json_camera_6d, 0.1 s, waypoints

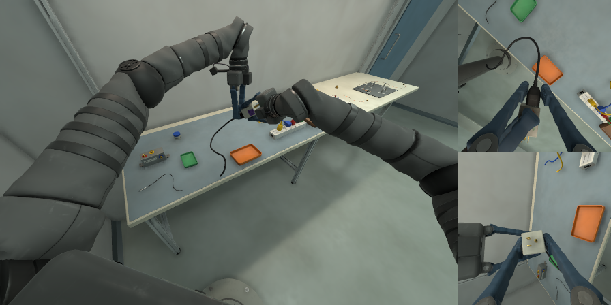R 78 -161 593, -37 -16 92, 49 80 34, 38. L 39 -160 625, 4 80 60, 43 -56 71, 27. Camera 589, 0 -72 -69
{"right": {"position": [0.078, -0.161, 0.593], "rotation": [0.790, -0.575, 0.213, 0.492, 0.802, 0.338], "gripper": 0.038}, "left": {"position": [0.039, -0.160, 0.625], "rotation": [-0.904, -0.227, 0.364, 0.426, -0.559, 0.711], "gripper": 0.027}}

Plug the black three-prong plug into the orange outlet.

{"right": {"position": [0.074, -0.159, 0.595], "rotation": [0.784, -0.576, 0.232, 0.491, 0.804, 0.336], "gripper": 0.028}, "left": {"position": [0.030, -0.157, 0.632], "rotation": [-0.906, -0.221, 0.362, 0.421, -0.565, 0.710], "gripper": 0.018}}
